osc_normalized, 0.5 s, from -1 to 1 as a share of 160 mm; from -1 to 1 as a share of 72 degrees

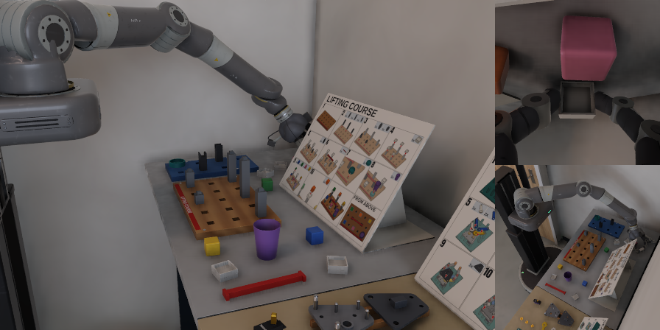R 825 283 828, 55 -29 -78, 51 86 3, 31, tips 0 -29 175, 30 113 167, 0 26 177, -30 113 167. Base. Camera 165 -952 1282, 30 90 -32, 95 -32 -1

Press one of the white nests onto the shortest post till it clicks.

[-0.137, -0.005, 0.305, 0.032, 0.060, 0.094, 0.79, 0.000, -0.021, 0.011, 0.000, -0.053, 0.026, 0.000, 0.038, 0.024, 0.000, -0.063, 0.031, 0.000, 0.000, 0.000]
